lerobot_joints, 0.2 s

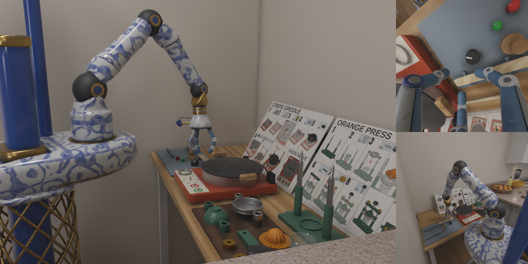R joints -7 42 -12 107 -2 36 -12, 490 -59 82, -7 -15 -99, 98 19 -10, 53, tips 0 -34 146, 30 18 147, -30 17 147. Torso joints 576. Base. Camera -349 -1110 462, 60 77 -22, 79 -62 0
{"j1.pos": -6.6, "j2.pos": 41.5, "j3.pos": -11.7, "j4.pos": 107.4, "j5.pos": -2.1, "j6.pos": 35.5, "j7.pos": -12.1, "grip.pos": 38, "thumb_x.pos": 0.0, "thumb_y.pos": -34.3, "thumb_z.pos": 146.4, "index_x.pos": 30.3, "index_y.pos": 17.6, "index_z.pos": 146.5, "middle_x.pos": -30.0, "middle_y.pos": 17.4, "middle_z.pos": 146.9, "t1.pos": 575.7, "forward.pos": 0.0, "left.pos": 0.0, "turn_left.pos": 0.0}

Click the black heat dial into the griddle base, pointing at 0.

{"j1.pos": -6.3, "j2.pos": 41.2, "j3.pos": -11.1, "j4.pos": 109.8, "j5.pos": 4.0, "j6.pos": 32.3, "j7.pos": -5.5, "grip.pos": 37, "thumb_x.pos": 0.0, "thumb_y.pos": -34.3, "thumb_z.pos": 146.4, "index_x.pos": 30.1, "index_y.pos": 17.4, "index_z.pos": 146.5, "middle_x.pos": -30.6, "middle_y.pos": 17.6, "middle_z.pos": 146.6, "t1.pos": 575.6, "forward.pos": 0.0, "left.pos": 0.0, "turn_left.pos": 0.0}
